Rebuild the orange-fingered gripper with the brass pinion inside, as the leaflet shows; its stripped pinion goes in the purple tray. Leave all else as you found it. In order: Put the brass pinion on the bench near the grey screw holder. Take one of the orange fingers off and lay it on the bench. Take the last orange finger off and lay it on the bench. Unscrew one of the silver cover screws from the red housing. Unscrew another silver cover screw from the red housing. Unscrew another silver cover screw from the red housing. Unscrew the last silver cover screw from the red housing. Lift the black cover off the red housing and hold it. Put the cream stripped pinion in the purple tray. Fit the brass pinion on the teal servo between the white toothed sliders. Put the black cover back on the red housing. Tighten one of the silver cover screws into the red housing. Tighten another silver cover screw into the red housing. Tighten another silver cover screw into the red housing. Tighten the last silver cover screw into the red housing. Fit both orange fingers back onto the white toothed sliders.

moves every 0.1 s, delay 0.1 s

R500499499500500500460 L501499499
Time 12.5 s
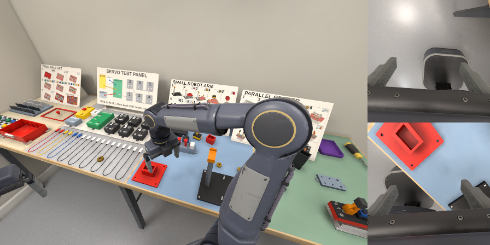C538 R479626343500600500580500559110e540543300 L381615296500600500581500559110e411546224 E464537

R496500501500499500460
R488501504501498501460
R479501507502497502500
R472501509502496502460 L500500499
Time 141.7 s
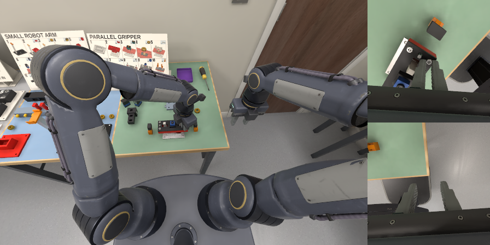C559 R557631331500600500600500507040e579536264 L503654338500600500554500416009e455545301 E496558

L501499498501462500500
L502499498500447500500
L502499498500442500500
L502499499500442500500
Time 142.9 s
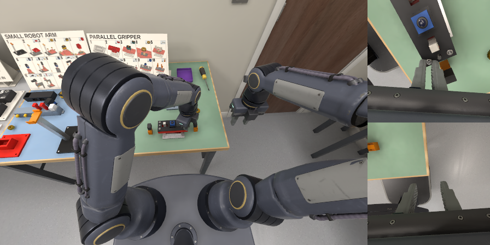C559 R557631331500600500600500507040e579536265 L505654339500600500541500591009e476543288 E496558

hold
L499499499500501500507
hold
hold
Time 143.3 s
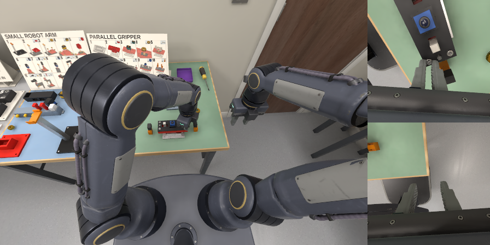C559 R557631331500600500600500507040e579536265 L505654339500600500540500592009e476543288 E496558

hold
hold
hold
L499500499500505500500
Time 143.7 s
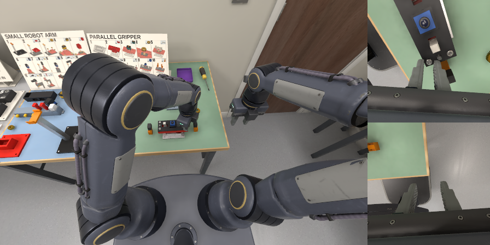C559 R557631331500600500600500507040e579536265 L505654339500600500540500592016e476543288 E496558

L498500498500526500500
L498500497500547500500
L497499497500558500500
L497499498500558500500
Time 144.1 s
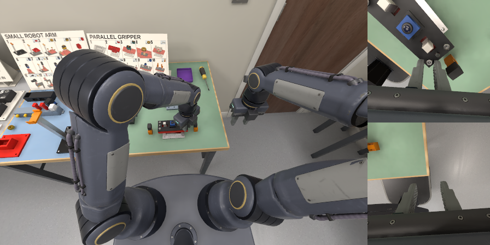C559 R557631331500600500600500507040e579536265 L505654338500600500578500563016e473543290 E496558

L497499499500557500500
L496500499500559500500
L496499499500558500500
L497499500500559500500
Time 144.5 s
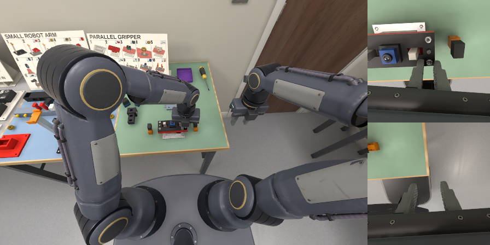C559 R557631331500600500600500507040e579536264 L503654338500600500598500482016e464543295 E496558

L497499501500558500500
L497500501500553500500
L498500500500532500500
hold
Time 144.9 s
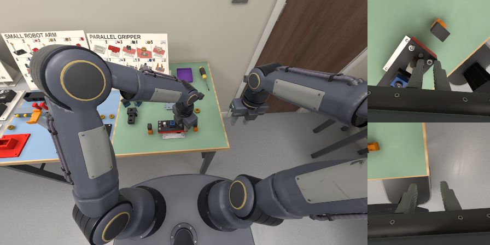C559 R557631331500600500600500507040e579536264 L502654339500600500557500418016e456545300 E496558

hold
L500499499500500500490
hold
hold
hold
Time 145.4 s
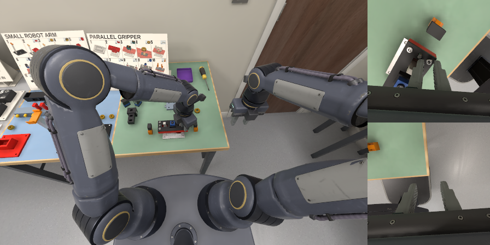C559 R557631330500600500600500507040e579536264 L503654338500600500553500415016e455545301 E496558

hold
hold
hold
L500500499500485500500
L501499498500461500500
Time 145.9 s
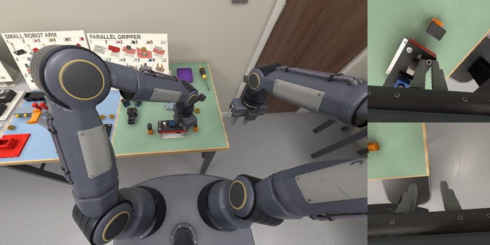C559 R557631331500600500600500507040e579536264 L503654338500600500553500415009e455545301 E496558

L501499498500446500500
L502499498500442500500
L502499499501442500500
L502499499501441500500
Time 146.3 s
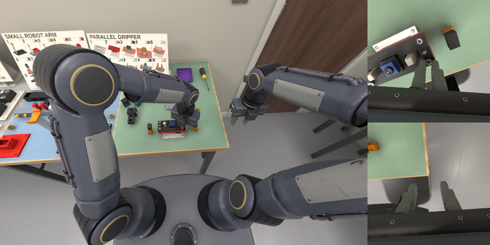C559 R557631331500600500600500507040e579536265 L503654338500600500595500468009e461544297 E496558

L502499500500442500500
L502499500500441500500e523499486
L502499501501441500500
L501499501501441500500
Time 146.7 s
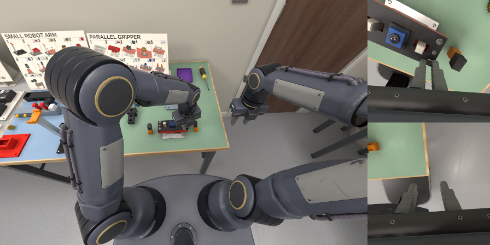C559 R557631331500600500600500507040e579536265 L505654338500600499586500551009e470543291 E496558

L500499501500457500500
L500499500500479500500
hold
hold
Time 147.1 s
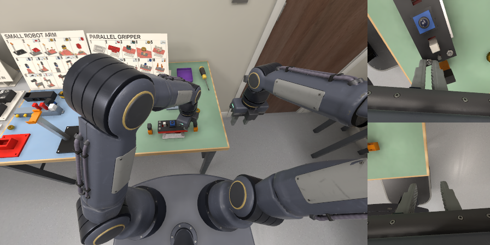C559 R557631331500600500600500507040e579536264 L505654339500600500540500592009e477543288 E496558

hold
hold
L499499499
hold
hold
L499499499500500500510
L499499499500500500507
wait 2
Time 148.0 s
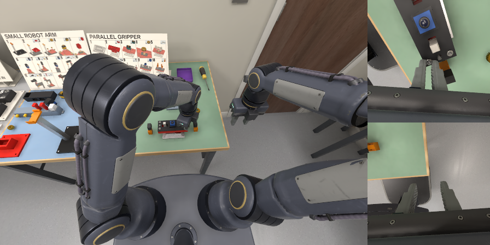C559 R557631331500600500600500507040e579536264 L505654339500600500540500592015e477543288 E496558

L499499499501506500500
L498499498501526500500
L497499497500547500500
L497500497500557500500
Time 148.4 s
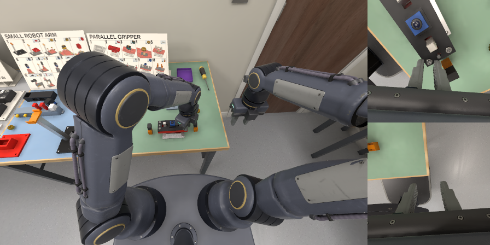C559 R557631331500600500600500507040e579536264 L505653338500600500562500578016e475542288 E496558

L497500498500559500500
L497499498500559500500
L496499499500558500500
L496499500500558500500
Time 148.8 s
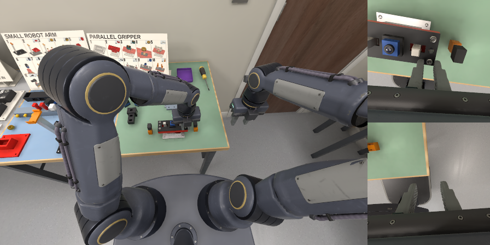C559 R557631331500600500600500507040e579536264 L504653338500600500600500503016e466542293 E496558

L497500500500558500500
L497500500500558500500
L497499500500554500500
L498499500500533500500
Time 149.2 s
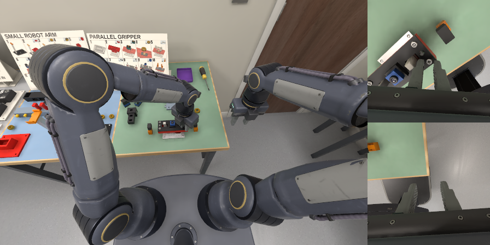C559 R557631331500600500600500507040e579536264 L503654338500600500568500427016e458544299 E496558

hold
hold
L499499499500499500490
hold
L499500500500500500500
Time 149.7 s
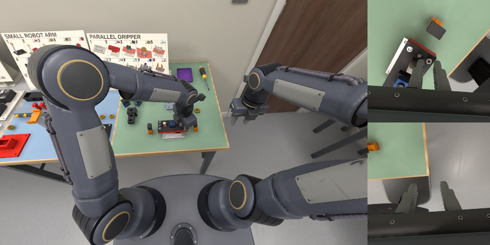C559 R557631330500600500600500507040e579536264 L502653338500600500553500415016e455545300 E496558

hold
hold
L500500499500485500500
L501500498500461500500
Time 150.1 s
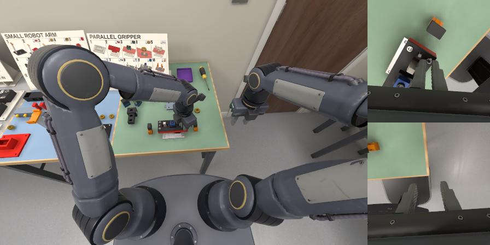C559 R557631331500600500600500507040e579536265 L502653338500600500553500415009e455545301 E496558

L502500498500445500500
L502500499500441500500
L502500499500442500500
L502500500501441500500
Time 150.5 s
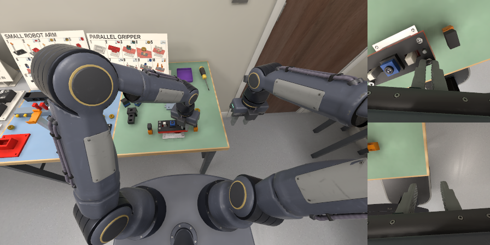C559 R557631331500600500600500507040e579536265 L503653338500600499595500468009e461543297 E496558

L502500501501441501500
L502500501500441500500
L501500502500441500500
L501500502501441500500
